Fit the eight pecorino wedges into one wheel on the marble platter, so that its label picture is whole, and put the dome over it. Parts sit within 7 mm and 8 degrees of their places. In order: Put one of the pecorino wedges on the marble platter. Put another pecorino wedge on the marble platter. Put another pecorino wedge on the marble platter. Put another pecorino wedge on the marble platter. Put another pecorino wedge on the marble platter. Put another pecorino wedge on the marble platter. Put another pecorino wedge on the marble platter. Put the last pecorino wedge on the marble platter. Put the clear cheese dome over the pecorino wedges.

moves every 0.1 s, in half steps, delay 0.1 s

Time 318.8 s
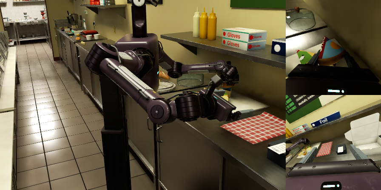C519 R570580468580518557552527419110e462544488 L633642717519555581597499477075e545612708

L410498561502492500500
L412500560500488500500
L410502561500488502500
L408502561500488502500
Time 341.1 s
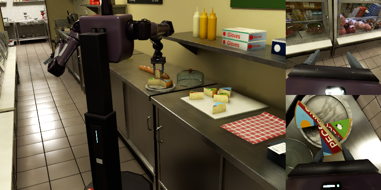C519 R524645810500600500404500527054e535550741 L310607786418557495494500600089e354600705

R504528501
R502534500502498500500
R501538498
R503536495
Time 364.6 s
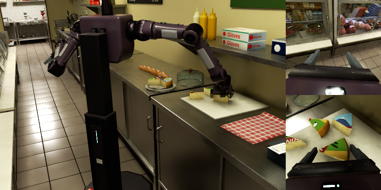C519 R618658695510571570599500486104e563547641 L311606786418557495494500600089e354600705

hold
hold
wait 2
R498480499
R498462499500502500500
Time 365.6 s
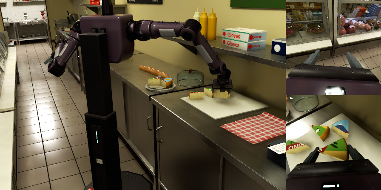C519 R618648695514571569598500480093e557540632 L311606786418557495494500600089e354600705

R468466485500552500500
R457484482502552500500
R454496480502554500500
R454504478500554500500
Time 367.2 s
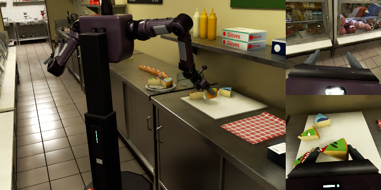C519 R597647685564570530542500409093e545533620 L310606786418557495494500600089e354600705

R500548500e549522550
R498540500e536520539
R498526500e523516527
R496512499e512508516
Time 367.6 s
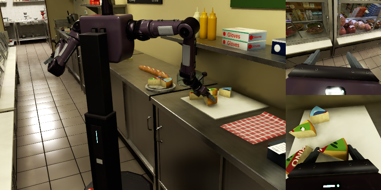C519 R598657685565570529541500409093e555538630 L311606786418557495494500600089e354600705

Re503502505
hold
hold
R500500498500500500514
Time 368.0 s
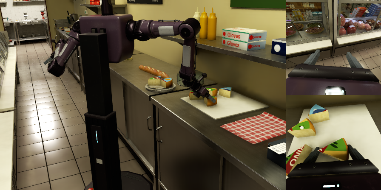C519 R598658685565570529541500409093e557539632 L311606786418557495494500600089e354600705

hold
R498498499
hold
hold
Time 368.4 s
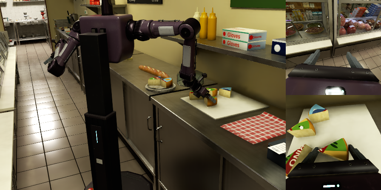C519 R598658685565570529541500409106e557539632 L311606786418557495494500600089e354600705

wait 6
R500500498
hold
hold
hold
R491480496
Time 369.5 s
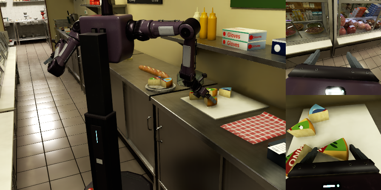C519 R598658685565570529541500409107e557539632 L311606786418557495494500600089e354600705

R482458494e481466480
R474444488500496500500e471454474
R472440484500490500500e462446468
R484456483500472500500e463456474
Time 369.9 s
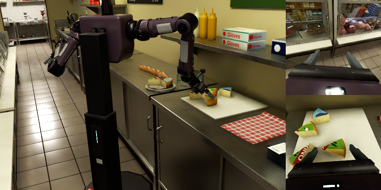C519 R594649683564570530543500410107e553532628 L311606786418557495494500600089e354600705

R500480484500454500500
R510492483502448500500
R514498482500446500500
R514500482500446500500
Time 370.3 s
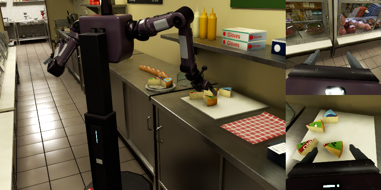C519 R594644679550570550571500429107e547524624 L310606786418557495494500600089e354600705

R512502483500446500500
R510502483500446500500
R508500484500446500500
R510500483500450500500
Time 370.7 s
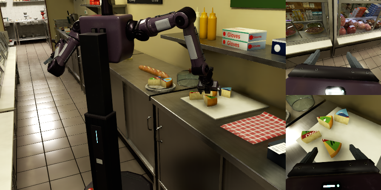C519 R597645675522571567595499470107e551525628 L310606786418557495494500600089e354600705

R509502486500456502500
R507502486500462502500
R505500488500472500500
R502500493500484498500
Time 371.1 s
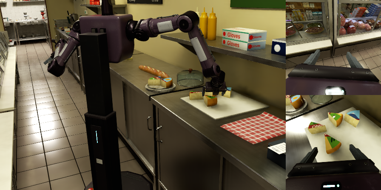C519 R600645672503571571600500496107e554530631 L311606786418557495494500600089e354600705

hold
hold
R498498500500500500500
hold
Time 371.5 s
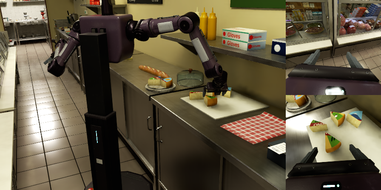C519 R600645671500571571600499501107e555531632 L311606786418557495494500600089e354600705

R498498500
R497500503500500500478
R497516513
R498532525
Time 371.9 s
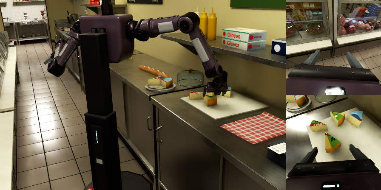C519 R600646672499571571600500501107e555531632 L311606786418557495494500600089e354600705

R500542533
R498546533
R498538527
R499526521500498500500
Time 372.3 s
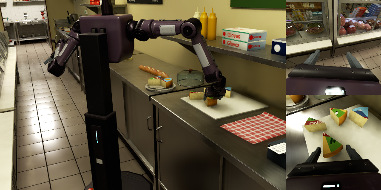C519 R600656679499570571600500501085e559539636 L311606786418557495494500600089e354600705

R498512509
R496502501
hold
hold
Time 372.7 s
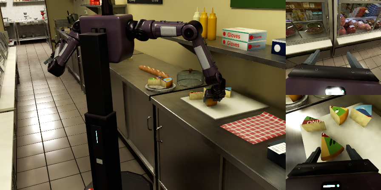C519 R600658681498571571600500502085e561542638 L311606786418557495494500600089e354600705

R498498500
hold
R498498500500500500475
R498498499
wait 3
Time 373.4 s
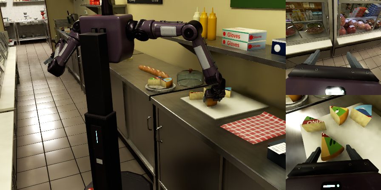C519 R600658681498571571600500502085e561542638 L311606786418557495494500600089e354600705

hold
hold
hold
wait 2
R498480500
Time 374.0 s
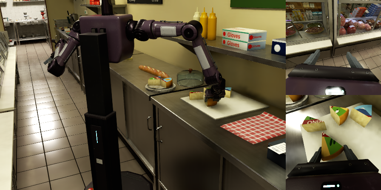C519 R600658681498571571600500502068e561542638 L311606786418557495494500600089e354600705

R498458500
R498436500e471446466
R494426508
R478436536500502500500
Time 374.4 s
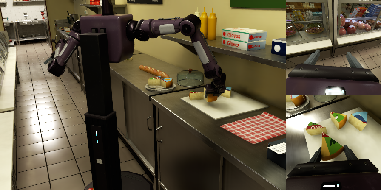C519 R600646682499571571600500502068e555531631 L311606786418557495494500600089e354600705

R462458565
R456476584500502500500
R454490591502504500500
R452498590502508500500
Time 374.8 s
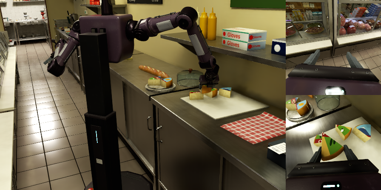C519 R592641696500571570600500500068e553525631 L310606786418557495494500600089e354600705

R449498588500510502500
R447496587500512502500
R442496584502514500500
R437498581502514500500
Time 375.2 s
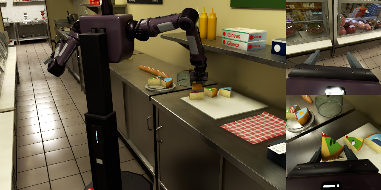C519 R581641716506571570600500492068e555527632 L311606786418557495494500600089e354600705

R436498577500516500500
R433496574500520500500
R428498569500522500500
R428498567502522500500
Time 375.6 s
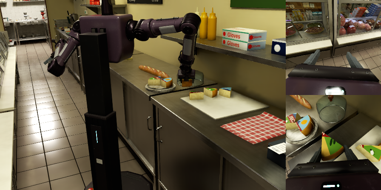C519 R567641734516571569597500477068e558534635 L311606786418557495494500600089e354600705

R427498565502524500500
R424498561500528500500
R424498559500530500500
R424498559500532500500e518592584
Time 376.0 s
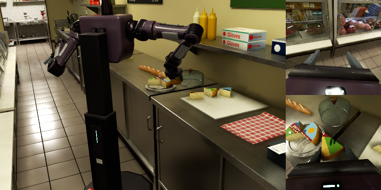C519 R551641749529571564591500458068e564548645 L311606786418557495494500600089e354600705

R423500557500534500500
R421500556502534500500
R419500550500536500500
R423498547500538500500
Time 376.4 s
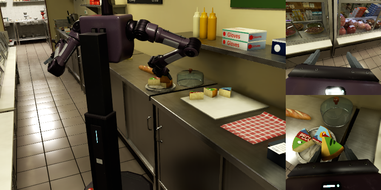C519 R533642762545571555577500436068e566569666 L311606786418557495494500600089e354600705

R430500541500536500500
R442500534500528500500
R456498523500520500500
R476498510502512500500
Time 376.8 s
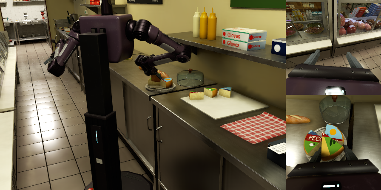C519 R519642771557571541559500419068e557584693 L310607786418557495494500600089e354600705

R492498502
R500498498500500500500
hold
hold
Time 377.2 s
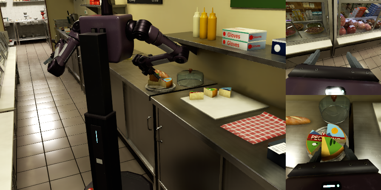C519 R517642772558571540556500417068e554586698 L310607786418557495494500600089e354600705

hold
hold
hold
R503498495
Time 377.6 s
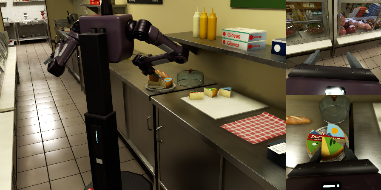C519 R517642773558571540556500417068e554586698 L310607786418557495494500600089e354600705

hold
hold
hold
R501518498
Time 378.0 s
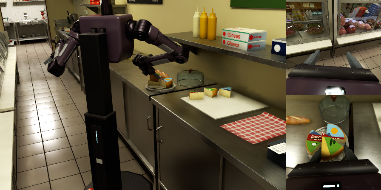C519 R517642772558571540556500417068e554586697 L310607786418557495494500600089e354600705

R506540499
R506550501502498500500
R506550501
R506540499
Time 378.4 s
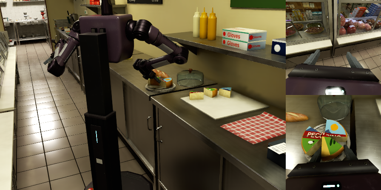C519 R518651773558570540557500418068e553587698 L310607786418557495494500600089e354600705

R503526497
R501512498
hold
hold
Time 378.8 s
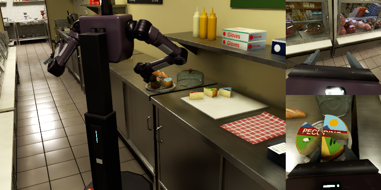C519 R519656773558571540557500418068e552588698 L310607786418557495494500600089e354600705

R501500498500500500514
hold
hold
hold
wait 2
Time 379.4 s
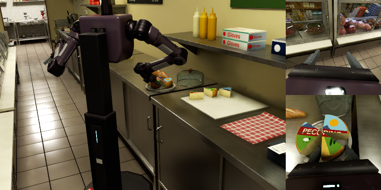C519 R519656773558571540557500418082e552589698 L310607786418557495494500600089e354600705

hold
hold
R494478493
R487454487
R482438478
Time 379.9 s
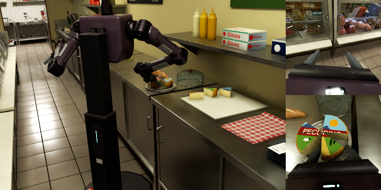C519 R518655773558571540557500418082e553588698 L310607786418557495494500600089e354600705

R488436468e517472504
R530454460502504500500
R571478454502506500500
R593492449500512500500
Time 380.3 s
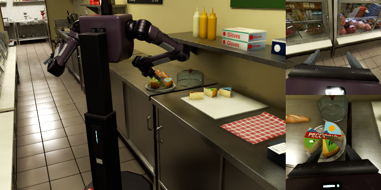C519 R518642767559570540556501417082e558582696 L310607786418557495494500600089e354600705

R597496448500516500500
R591500443500520500500
R587500436500526500500
R579502426500532500500e509478442
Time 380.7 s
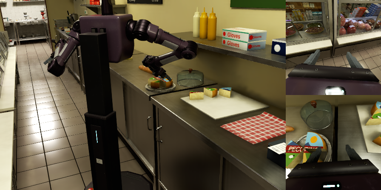C519 R541641753563571532544501410082e565574673 L310606786418557495494500600089e354600705

R570506415500536500500e505478453
R561508409500542498500e502482456
R551510404500546498500e499486461
R540510402500548500500e499488469
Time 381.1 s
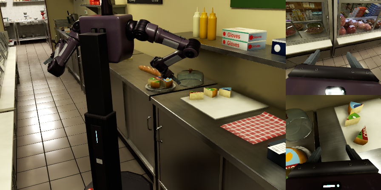C519 R555643737569571515520501402082e565571665 L310607786418557495494500600089e354600705

R531510406500548500500
R521508425500540500500
R513506443498530500500
R506504466498518500500
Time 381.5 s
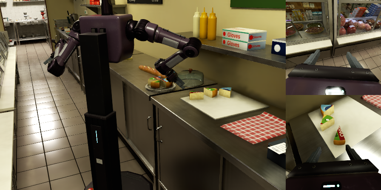C519 R562645717570571491486501401082e565568659 L310606786418557495494500600089e354600705

R503502487
R501500496500502498500
hold
hold
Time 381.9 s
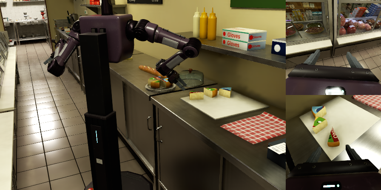C519 R563646713569571484477500403082e564569658 L310607786418557495494500600089e354600705

hold
hold
R498498500
hold
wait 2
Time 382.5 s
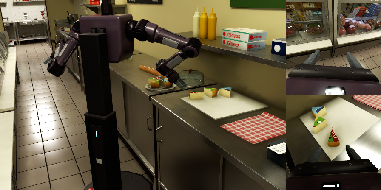C519 R563645713569571484478500403082e565569658 L310607786418557495494500600089e354600705

R511516495500500500487
R525534492
R531544491
R533546492
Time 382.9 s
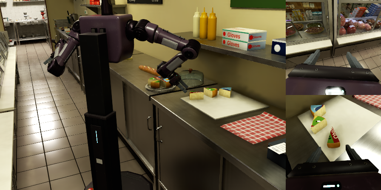C519 R566651713569571484477500403082e564571658 L310607786418557495494500600089e354600705

R527538493
R521526493
R511514495
hold
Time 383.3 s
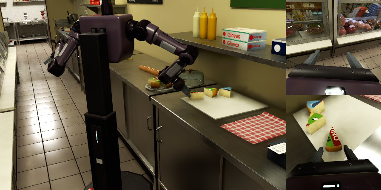C519 R572658711569571484477500403069e560578656 L310606786418557495494500600089e354600705

hold
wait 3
R500498498500500500476
hold
hold
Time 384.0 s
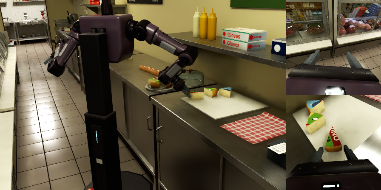C519 R572658711569571484478500403064e559579656 L310607786418557495494500600089e354600705

hold
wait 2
R500500498502500500492
hold
hold
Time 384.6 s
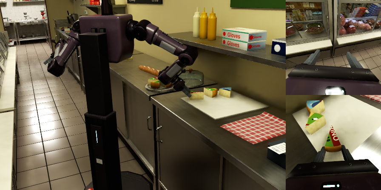C519 R572658711569571484478500403052e559579656 L310607786418557495494500600089e354600705

R500482498
R500462498500498500500
R497444505500490500500
R489436513500480500500
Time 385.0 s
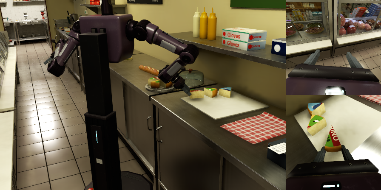C519 R572654711569571485478500402052e561576655 L310606786418557495494500600089e354600705

R481444525500466500500
R474458537500452500500
R466470547500444498500
R461480551500444500500e499480480
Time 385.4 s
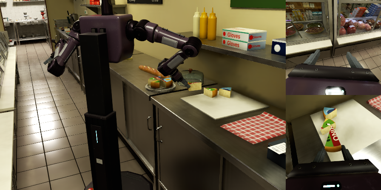C519 R568643717570571503504500400052e564565651 L310606786418557495494500600089e354600705

R461488551502446500500e489494472
R460494547502448500500e490484467
R460494549502448500500e499470478
R454498550500446500500e504466491
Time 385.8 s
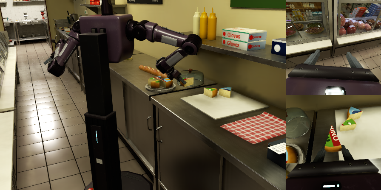C519 R560640729564571531544500410052e562561646 L310607786418557495494500600089e354600705

R453500552500444500500e505470497
R451500553500444502500e503474495
R450500551500444502500e504478501
R450500547500442500500e503488505
